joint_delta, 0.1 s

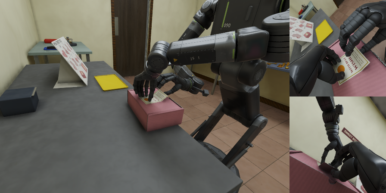R joints 29 20 -92 93 -75 -85 106, 422 -7 891, 91 3 -42, 42 2 91, 33, tips 15 20 124, 21 68 125, 4 68 125, -13 69 122, -27 71 109. L joints 70 20 -90 68 105 -50 -55, 491 -4 870, 0 -1 -100, 1 100 -1, 30, tips 16 -24 124, 21 -69 126, 3 -70 125, -12 -70 122, -27 -72 109. Torso joints 371. Base. Camera 745 516 1143, -38 -82 -43, -92 40 5

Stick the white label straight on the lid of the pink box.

R498502485512499484494493t501506500i500500500m500500500r500500500l500500500 L496498497494496503497503t499502500i500497500m500500500l500500500 B500500500
